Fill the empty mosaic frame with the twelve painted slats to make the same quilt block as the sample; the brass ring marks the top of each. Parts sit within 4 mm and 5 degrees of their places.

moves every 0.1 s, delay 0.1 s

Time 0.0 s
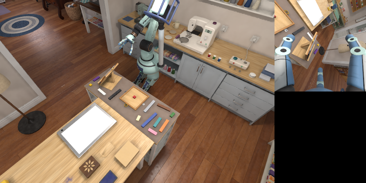C552 R470723558440550437420459543142t500418647i571541647m429541647e559680666

hold
B500502504
B500508514
B501516527
B501523539
B501528548
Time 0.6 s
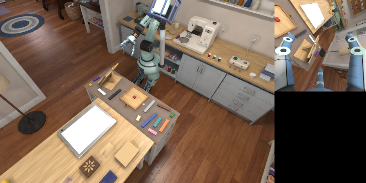C552 R477723549445550433417459537142t500418647i571541647m429541647e559680664

B501531553
B501532554
B501530552
B501526544
B500520535
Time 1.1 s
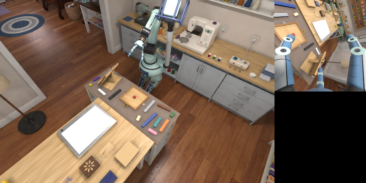C552 R500723528459550424411459521142t500418647i571541647m429541647e558680656

B500513523
hold
hold
hold
hold
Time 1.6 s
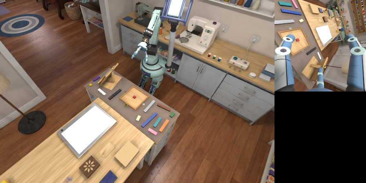C552 R505723524462550422410459517142t500418647i571541647m429541647e558680654

hold
hold
hold
hold
R500503500
R500510500e500508500
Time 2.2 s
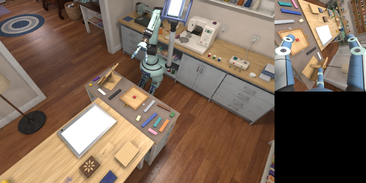C552 R505723524462550422410459517142t500418647i571541647m429541647e558680654

R500518500e500517500
R501523501e500521500
R501523501e500520500
R499522499e500519500
R499518499e499519500
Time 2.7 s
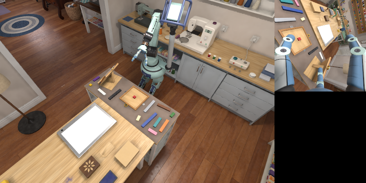C552 R505733525462550422410459517142t500418647i571541647m429541647e558688654

R500510500e499515501
hold
hold
hold
hold
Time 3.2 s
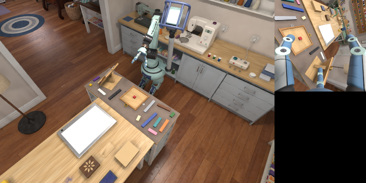C552 R505738524462550422410459517142t500418647i571541647m429541647e558694654

hold
R497501500502500502500t500512500i490494500m510494500
R492503499506499505500
R487506497511498509500t500510499i491495499m509495499
R482510494515497513500t500506499i491495499m509495499
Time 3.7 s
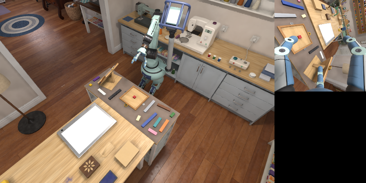C552 R503739524460553425413453513125t500429647i561535647m439535647e557691651

R476514490521494516500t500506500i490495500m510495500
R471515488526492517500t500506500i489494500m510494500
R466511490526490515500t500506500i489494500m511494500
R460505495526488514500t500507500i490494500m510494500
R456497502525487511500t500508500i490494500m510494500
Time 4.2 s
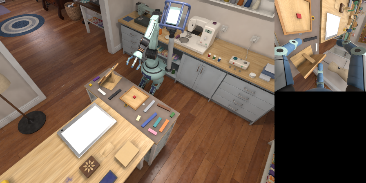C552 R490745520454567442428433481099t500438646i548528647m452528647e553683634

R454491507523487509500t500509500i490494500m510494500
R452486512520486507500t500509500i490494500m510494500
R452483515517486505500t500509500i490494500m510494500
R450481519516485504500t500511500i496497500m504497500
R452482520516485504500t500512500i496497500m505497500
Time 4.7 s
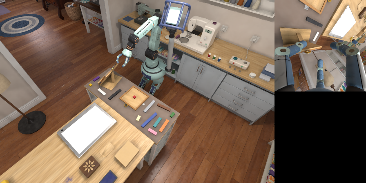C552 R462739526456581461450442435064t500453647i531518647m468518647e553677606

R453483523515484503500t500512500i497498500
R454484525514484502500t500503499i493496498m507496498
R454487526513482502500t500513496i480489492m520489492
R457492527512479502500t500506499i494497498m506497498
R462501529511476502500t500515496i487493495m513493495
